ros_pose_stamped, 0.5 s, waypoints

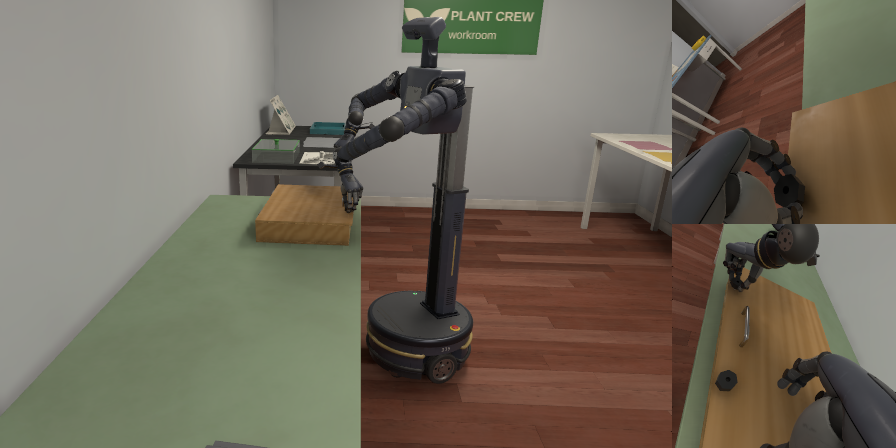R 353 -181 1022, 0 0 -100, 81 59 0, 61, tips 15 9 125, 23 85 126, 6 85 125, -10 40 66, -21 39 60. L 475 154 918, -1 1 -100, 6 -100 -1, 25, tips 15 -25 124, 24 -65 125, 6 -66 126, -10 -43 56, -22 -42 51. Base. Camera 1305 2095 1588, -35 -88 -33, -93 37 2
right_pose: {position: {x: 0.3527, y: -0.1813, z: 1.0218}, orientation: {x: 0.455, y: 0.891, z: 0.001, w: 0.001}}
right_gripper: {position: 0.0614}
right_thumb: {thumb_x: 0.0148, thumb_y: 0.0085, thumb_z: 0.1246}
right_index: {index_x: 0.0235, index_y: 0.0848, index_z: 0.1259}
right_middle: {middle_x: 0.0061, middle_y: 0.0851, middle_z: 0.1254}
right_ring: {ring_x: -0.0098, ring_y: 0.0402, ring_z: 0.0660}
right_little: {little_x: -0.0214, little_y: 0.0386, little_z: 0.0598}
left_pose: {position: {x: 0.4752, y: 0.1541, z: 0.9183}, orientation: {x: -1.000, y: -0.030, z: 0.004, w: 0.005}}
left_gripper: {position: 0.0252}
left_thumb: {thumb_x: 0.0146, thumb_y: -0.0252, thumb_z: 0.1237}
left_index: {index_x: 0.0242, index_y: -0.0652, index_z: 0.1248}
left_middle: {middle_x: 0.0055, middle_y: -0.0655, middle_z: 0.1258}
left_ring: {ring_x: -0.0100, ring_y: -0.0435, ring_z: 0.0557}
left_little: {little_x: -0.0219, little_y: -0.0422, little_z: 0.0509}
base: {forward: 0.0000, left: 0.0000, turn_left: 0.000}

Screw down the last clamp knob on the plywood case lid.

right_pose: {position: {x: 0.3531, y: -0.1811, z: 1.0217}, orientation: {x: 0.455, y: 0.891, z: 0.001, w: 0.001}}
right_gripper: {position: 0.0618}
right_thumb: {thumb_x: 0.0149, thumb_y: 0.0084, thumb_z: 0.1245}
right_index: {index_x: 0.0235, index_y: 0.0850, index_z: 0.1259}
right_middle: {middle_x: 0.0060, middle_y: 0.0853, middle_z: 0.1254}
right_ring: {ring_x: -0.0099, ring_y: 0.0405, ring_z: 0.0653}
right_little: {little_x: -0.0210, little_y: 0.0387, little_z: 0.0595}
left_pose: {position: {x: 0.4770, y: 0.1540, z: 0.9182}, orientation: {x: -0.969, y: 0.248, z: -0.002, w: 0.002}}
left_gripper: {position: 0.0104}
left_thumb: {thumb_x: 0.0160, thumb_y: -0.0463, thumb_z: 0.1172}
left_index: {index_x: 0.0227, index_y: -0.0571, index_z: 0.1224}
left_middle: {middle_x: 0.0056, middle_y: -0.0542, middle_z: 0.1215}
left_ring: {ring_x: -0.0101, ring_y: -0.0437, ring_z: 0.0556}
left_little: {little_x: -0.0214, little_y: -0.0418, little_z: 0.0512}
